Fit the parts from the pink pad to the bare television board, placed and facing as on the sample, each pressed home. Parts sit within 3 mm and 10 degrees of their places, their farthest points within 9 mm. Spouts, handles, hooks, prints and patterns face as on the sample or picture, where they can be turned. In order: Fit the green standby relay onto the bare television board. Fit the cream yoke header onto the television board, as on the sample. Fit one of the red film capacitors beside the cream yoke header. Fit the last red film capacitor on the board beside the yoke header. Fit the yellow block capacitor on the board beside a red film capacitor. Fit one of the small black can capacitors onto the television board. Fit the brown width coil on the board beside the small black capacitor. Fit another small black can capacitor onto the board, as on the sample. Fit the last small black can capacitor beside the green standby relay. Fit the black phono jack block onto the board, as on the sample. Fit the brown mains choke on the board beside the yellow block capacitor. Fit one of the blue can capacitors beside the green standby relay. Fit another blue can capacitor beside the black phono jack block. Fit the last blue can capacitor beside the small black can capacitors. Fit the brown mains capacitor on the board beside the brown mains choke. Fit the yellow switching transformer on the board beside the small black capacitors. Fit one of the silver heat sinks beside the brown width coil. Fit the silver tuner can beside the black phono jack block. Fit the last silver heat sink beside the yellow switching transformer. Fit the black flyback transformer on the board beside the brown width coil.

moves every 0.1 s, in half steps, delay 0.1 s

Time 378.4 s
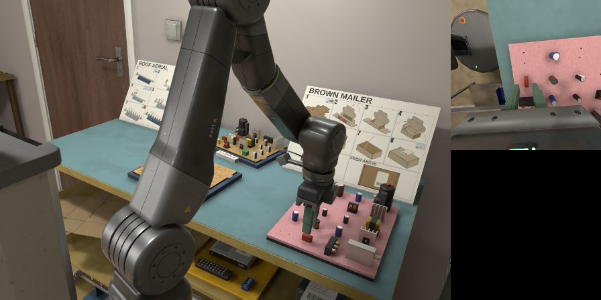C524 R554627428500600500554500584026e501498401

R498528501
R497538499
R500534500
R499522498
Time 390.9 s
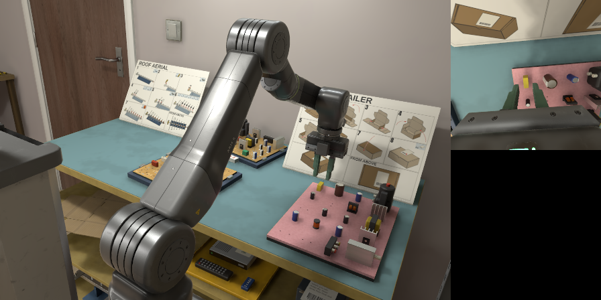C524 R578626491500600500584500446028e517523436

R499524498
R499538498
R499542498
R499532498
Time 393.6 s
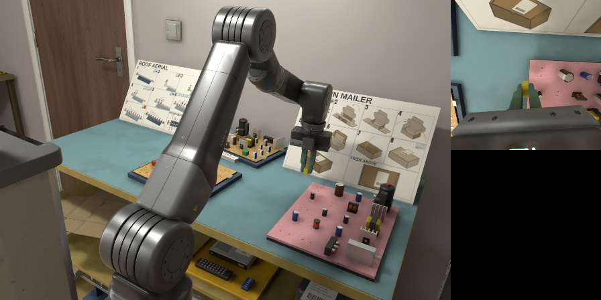C524 R560622494500600500593500463011e507516434

R392498514500468500500
R391498512500468500500
R391500512500468500500
R391498512500468500500
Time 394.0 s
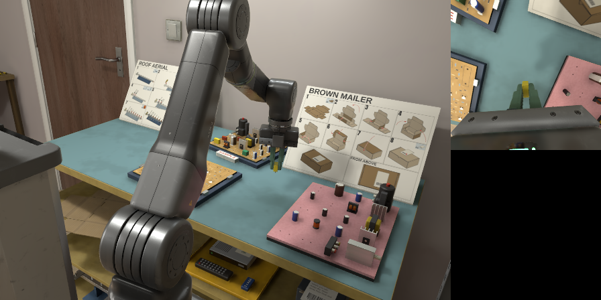C524 R537622497501600500599499486011e494511433

R391498512499468503500
R392498514501468502500
R392500514500468500500
R391498512500468500500
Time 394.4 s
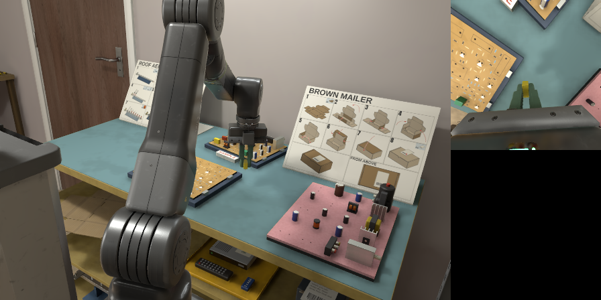C524 R517622500501600500600499507011e486508432

R391498512501468502500
R391498512501468502500
R391498512500468500500
R391498512500468500500
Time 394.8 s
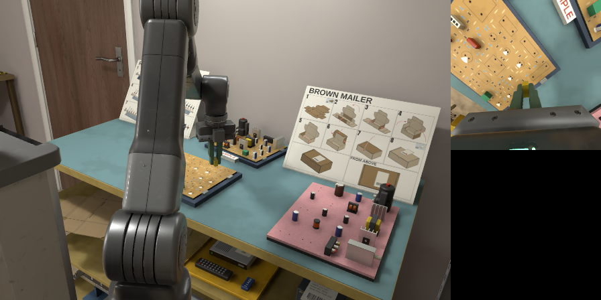C524 R494622503501600500595499531011e475507431

R394498513501468502500
R394498513501468502500
R391498512499468503500
R391500512498468501500
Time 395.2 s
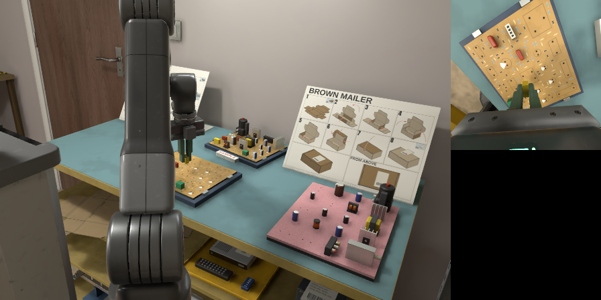C524 R468621506500600500584500555011e462507432

R393504511500468500500
R398508511501470502500
R413512509501470502500
R431514508501470502500
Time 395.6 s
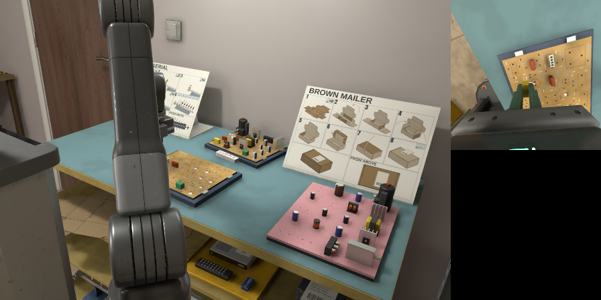C524 R448623509500600500571500570011e454509433

R454510504501478502500
R478504501500488500500
R493500500
hold
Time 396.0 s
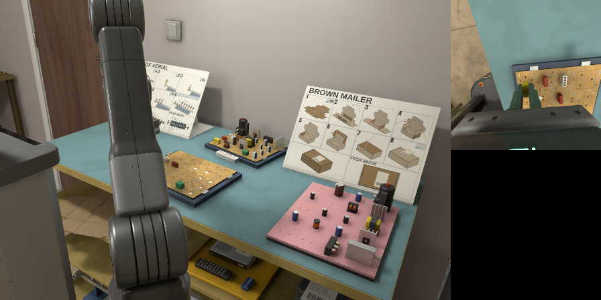C524 R440625510500600500560500580011e449512435

R501498497501500502500
hold
hold
hold
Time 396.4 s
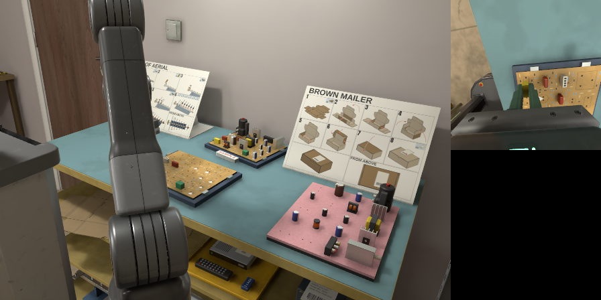C524 R440625510500600500560500580011e449512435

hold
R503498498
R505498497
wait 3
R501506497
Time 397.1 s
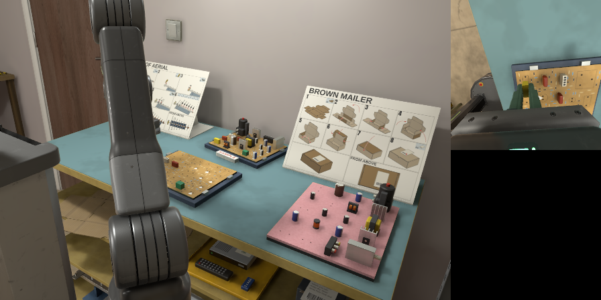C524 R440625510500600500560500580011e449512435

R501514497
R501520497
R501522497
R501520497
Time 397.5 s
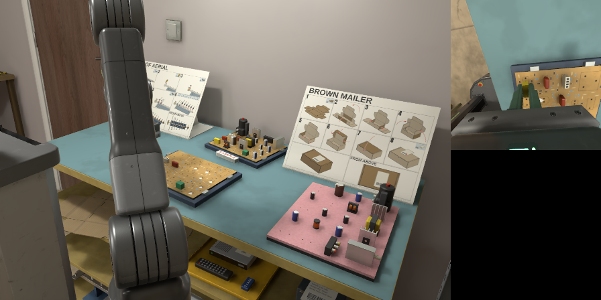C524 R440629510500600500560500580011e448513437

R501514497
R499510498
R499512498
R501516497
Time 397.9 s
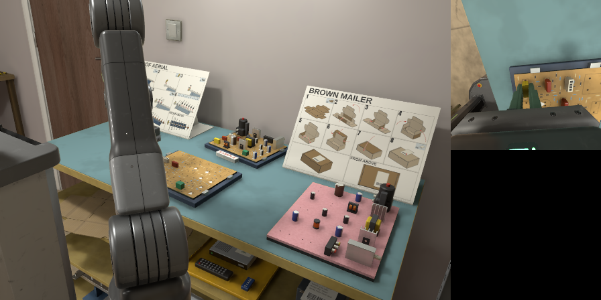C524 R440632510500600500560500580011e448514438

R501520497
R501526497
R501532497
R501534497
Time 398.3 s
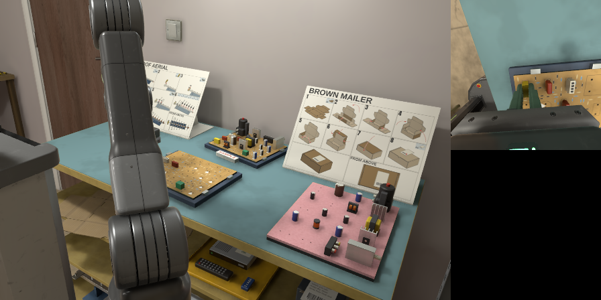C524 R440633510500600501560500580011e448515439

hold
R501528497500500500500
R501520497
R501518497
hold
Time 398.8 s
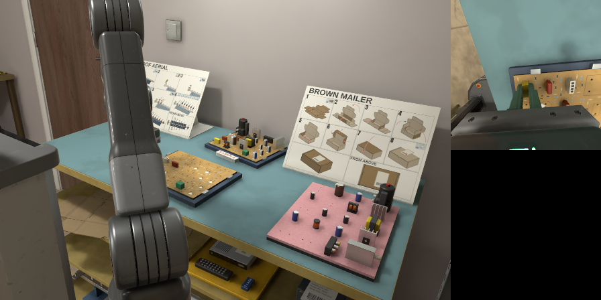C524 R440633510500600501560499580011e448515439

hold
R501506497
R501498497
R501496497
hold
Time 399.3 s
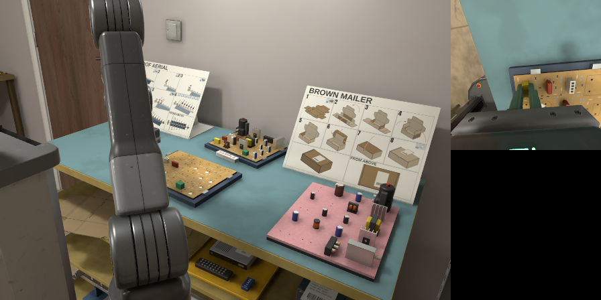C524 R440633510500600500560500580011e448515438

hold
R501496497500500500511
hold
hold
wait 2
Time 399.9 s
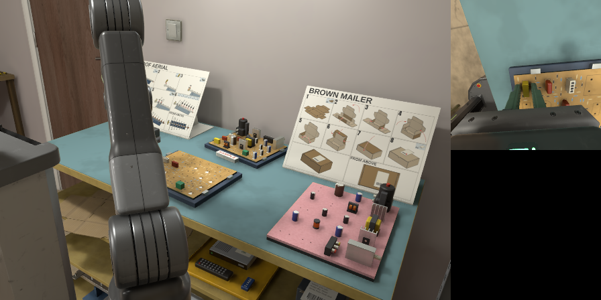C524 R440633510500600500560500580022e448515438

hold
R506492494500502500500
R514478487500508500500
R533464476500518500500
R557454460500528500500
